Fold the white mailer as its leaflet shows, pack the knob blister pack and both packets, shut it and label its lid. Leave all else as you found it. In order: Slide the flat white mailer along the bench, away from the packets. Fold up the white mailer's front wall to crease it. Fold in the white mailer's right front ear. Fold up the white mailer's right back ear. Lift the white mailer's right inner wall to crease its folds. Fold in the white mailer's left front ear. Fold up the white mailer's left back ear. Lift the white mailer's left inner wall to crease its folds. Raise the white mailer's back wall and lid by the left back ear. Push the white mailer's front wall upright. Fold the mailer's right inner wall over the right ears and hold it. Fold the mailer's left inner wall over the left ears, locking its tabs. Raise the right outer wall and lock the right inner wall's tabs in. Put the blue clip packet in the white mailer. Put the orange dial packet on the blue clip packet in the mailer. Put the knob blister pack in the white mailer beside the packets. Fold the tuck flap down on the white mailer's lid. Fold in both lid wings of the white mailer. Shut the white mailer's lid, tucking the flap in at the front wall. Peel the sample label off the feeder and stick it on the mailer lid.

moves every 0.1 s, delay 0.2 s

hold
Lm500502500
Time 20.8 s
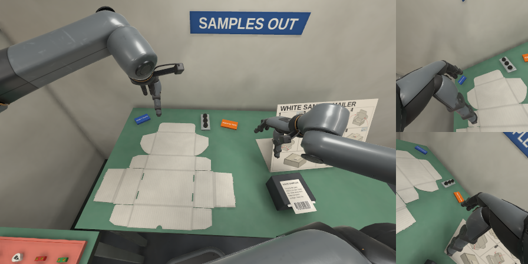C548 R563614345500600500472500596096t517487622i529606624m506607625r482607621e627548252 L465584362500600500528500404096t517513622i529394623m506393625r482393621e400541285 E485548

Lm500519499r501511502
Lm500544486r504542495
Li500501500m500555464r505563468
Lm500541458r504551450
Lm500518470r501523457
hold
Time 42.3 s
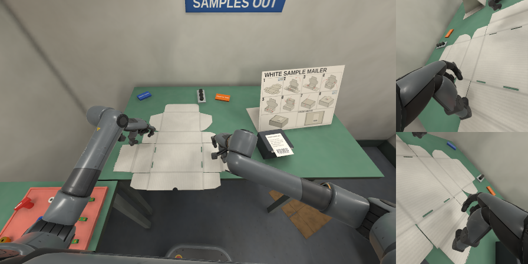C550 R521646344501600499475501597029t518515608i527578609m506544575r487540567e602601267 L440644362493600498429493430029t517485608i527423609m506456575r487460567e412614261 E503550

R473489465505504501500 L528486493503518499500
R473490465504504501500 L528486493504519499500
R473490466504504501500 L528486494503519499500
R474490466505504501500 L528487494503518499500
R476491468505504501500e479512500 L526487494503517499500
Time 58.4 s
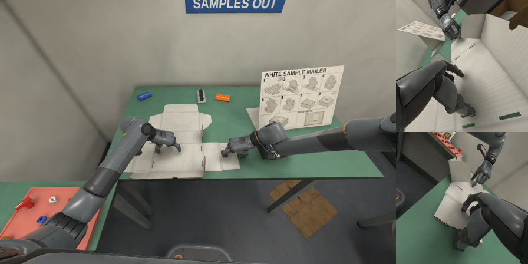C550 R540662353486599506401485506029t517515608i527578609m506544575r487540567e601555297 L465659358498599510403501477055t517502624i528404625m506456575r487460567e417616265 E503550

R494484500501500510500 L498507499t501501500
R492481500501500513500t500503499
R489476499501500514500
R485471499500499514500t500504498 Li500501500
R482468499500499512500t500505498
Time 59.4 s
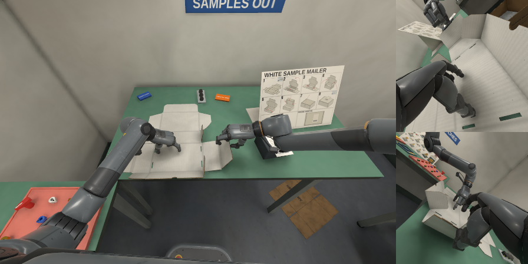C550 R525635352457590508410457506028t517517607i527578609m506544575r487540567e607549291 L465659358499599510403501477056t517503624i528405625m506456575r487460567e417616264 E503550

R450482499e481500517 L500507499
R448488499t500499500e478505519 Li500501500
R447495500
R454500500
R487499499 Lt501499500
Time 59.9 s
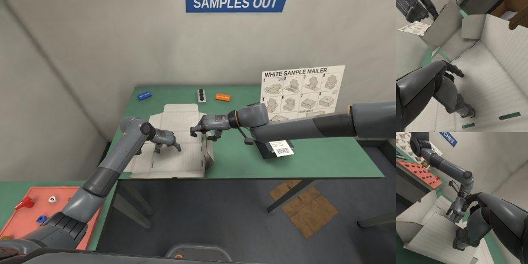C550 R498625351457590507410456506028t517517607i527578609m506544575r487540567e599548299 L466659358499599510403501478057t516504624i528405625m506456575r487460567e417616264 E503550

R524496500t500499500
R544496501 L500502499i500501500
R546499500 L501497499
R544501501500500500500t500499500 L500492499
R543503500 L498488499
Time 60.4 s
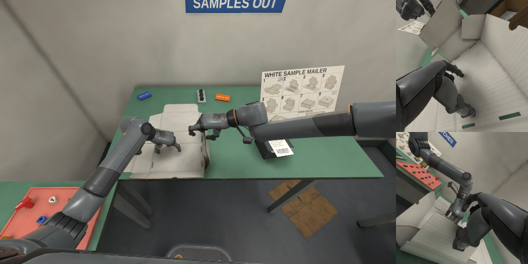C550 R507623351456590508410456506028t517516608i527578609m506544575r487540567e603545295 L465659357498600510403500477056t517503624i528405625m506456575r487460567e417616264 E503550

R542504499 L499487498
R540506498e505496494 L500488498i500499500
R526505499e500499500 L500493499
hold
R500501499
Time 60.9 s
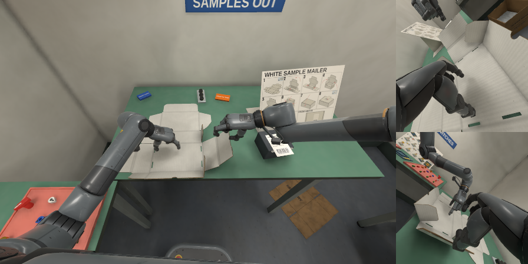C550 R527625352456590508410456506029t517515608i527578609m506544575r487540567e610542288 L465652357497599510403499477056t517503624i528404625m506456575r487460567e416615265 E503550

L500501498
hold
hold
R501501498
R501500498
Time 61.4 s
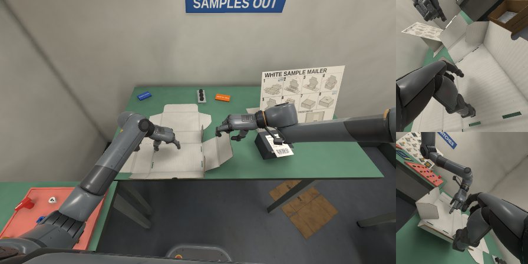C550 R527626352457590508410456506029t517515608i527578609m506544575r487540567e610543288 L465653357497599510403499477056t517503624i528404625m506456575r487460567e416615265 E503550

hold
hold
hold
R488498502500502493500t500494507i500505507 L495481493t500494500i500505500
R476495506500504486500t500490513i501511515 L489463486500499500500t500491495i499511493
R469492507500504483500t500486514i501514514 L483465478500497498500t500488489i499511491e490501488
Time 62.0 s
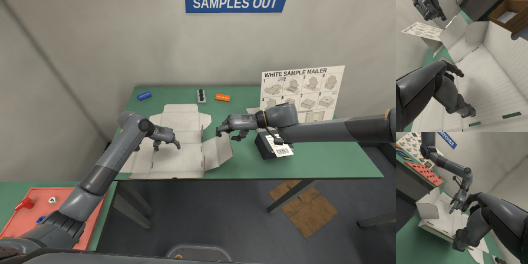C550 R527626352458590508410457507029t517515608i527578609m506544575r487540567e609541289 L465652357497599510403499477056t517503624i528404625m506456575r487460567e415615264 E503550

R468493507500504482500t500489509i500508508 L480481473500495496500t500488485i499511486
R469495508500504483500i500506502 L478496468500493495500t500492495i500504499
R471498507500504485500t500497501 L476506466499492495500t500488499i499512497m500500498r500499498
R471505505501504487500t500498500i500502500 L476512464499491494500t500499497i500502495m500500501r500499500
R469511504501503490500 L476512463500491494500t500493497i499508496m500500499r500500499
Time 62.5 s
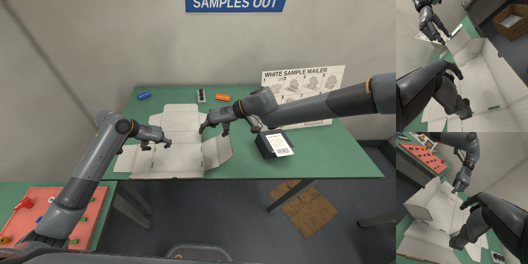C550 R512622356488599509402486514053t517499624i528594625m506544575r487540567e591526299 L456640343502599510405505469031t517485612i527420616m506456575r487460567e409616247 E503550

R467520502500502493500 L475512462499492494500t501485495i499513495m500500497r500500497
R466527500500501496500 L475512463499492494500t500504500i500499498m500500501r500500501e506498457
R468533498 L477512465500491495500t500509499i501492499m500500502e510497460
R470536498 L479512466499492495500i501489500
R477535497 L484512474499494495500
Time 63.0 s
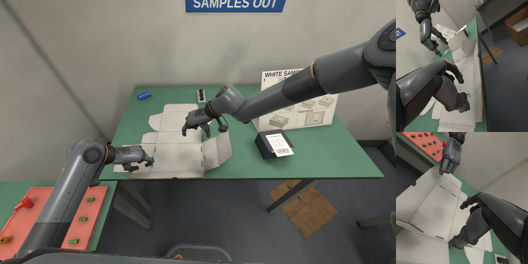C550 R495632358503599510402501518056t517497624i528596625m506544575r487540567e570529308 L443646324512599511412515454017t518477609i526430609m506456574r487460565e412614219 E503550

R483535497 L489513483500495496500
R490534498 L496513495500496498500
R496532499 L504513505
R500532499 L508514511500499500500
R501530499 L510514514
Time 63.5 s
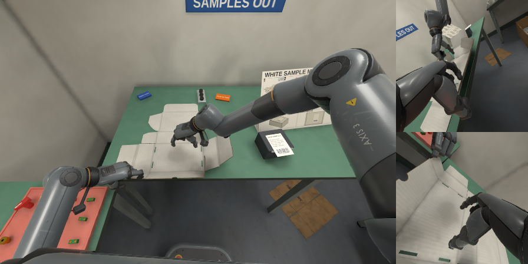C550 R485650358502600510402501518056t517497624i528596625m506544575r487540567e563546312 L437652316517598512419521446029t518485608i527423608m506456575r487459567e416613210 E503550

R501518498 L510511515
R502509498 L508505517500501501500
L506494521499505501500
L505485525499509501500
L509481525501510499500
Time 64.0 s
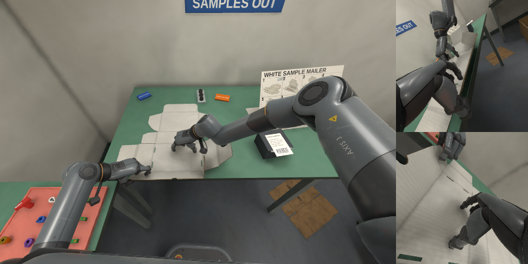C550 R484658359500599510402498518056t517497624i528596625m506544575r487540567e563554313 L441656325517598511418520446029t518485608i527423609m506456575r487459567e414616221 E503550

R502508498 L515481523502510497500t499499499e497504540
L522484517503512494500
L526487511503513491500
Ri500501500 L527491504503513489500
L526494498504513488500
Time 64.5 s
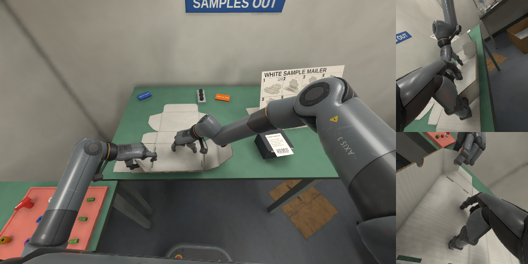C550 R484658359500599510402498518056t517497624i528595625m506544575r487540567e564554312 L449647335524596510410526465029t517485608i527423609m506456575r487459567e412618237 E503550

L525498493504512486500
Ri500502500 L524502489503511485500
L522506486502508484500
L519510483502505483500t501500500
L514515481502503482500
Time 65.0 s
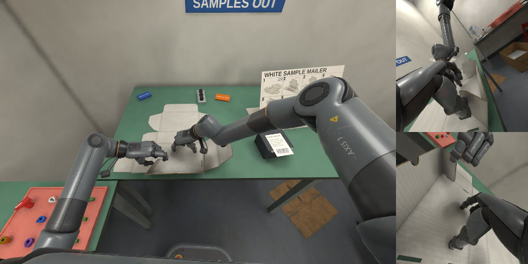C550 R484658359500599510402498518056t517497624i528595625m506544575r487540567e564554312 L464644333549587508414550487029t517484608i527423609m506456575r487459567e417620239 E503550

L509514483502501484500
Rt501500500 L501503498500498496500
L494491514498496509500
L488486521498497516500
L482485521498499518500
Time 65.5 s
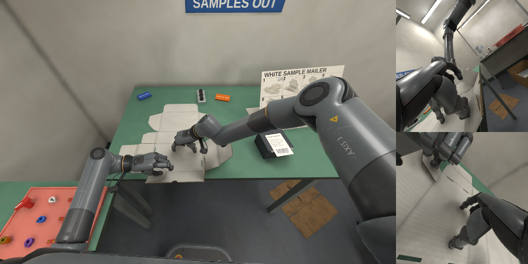C550 R484658359500599510402498518056t517497624i528595625m506544575r487540567e564554312 L469647327565575509425566490029t517484608i527423609m506456575r487459567e420621236 E503550

L476485520497500516500
L473486520498500514500
Ri500502499 L472492523499499511500
L474499527500498509500
L476509533502496508500
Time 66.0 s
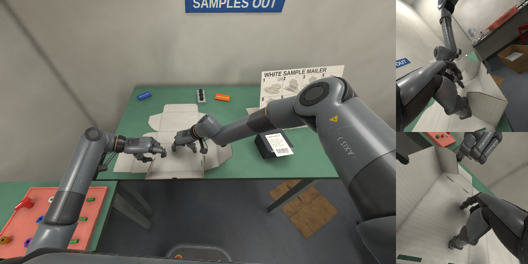C550 R484658359500599510402498517056t517497624i528595625m506544575r487540567e564554312 L457640338540591507410541487029t518484608i527423609m506456575r487459567e410616248 E503550

L478518537503495507500
L480523539504495507500
Ri500502500 L480524539504495508500
L480524540504494508500
L480524539504494507500
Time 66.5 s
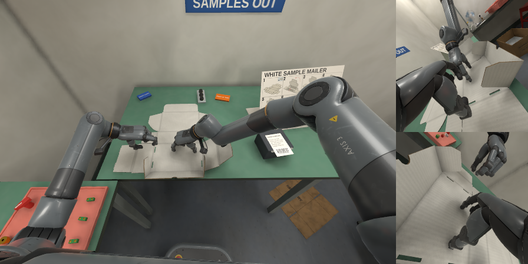C550 R484658359500599510402498517056t517497624i528596624m506544575r487540567e564553312 L444647357527596513406529481029t518484608i527423609m506456575r487459567e409612262 E503550

L481524537504495507500
L484524532504496507500
L492524520503497504500
Ri500502501 L500522509502498502500
L509514503
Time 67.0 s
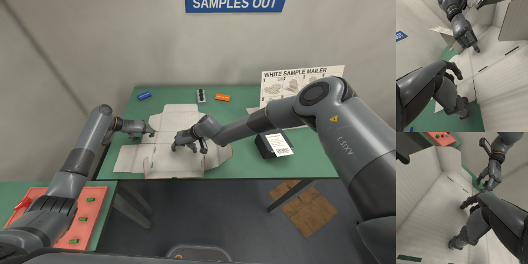C550 R484658359500599510402498517056t517497624i528595625m506544575r487540567e564553312 L433659377513597520405519474029t518484608i527423609m506456575r487459567e412608276 E503550

Ri500502500 L514507500
Rt499501500 L512507499
Rt500507501i500496500m500500498r500500499 L508507499
R502509498t499500500i500501499m500500499r500499500 L508507500
Rt500498500i500502499r500500501
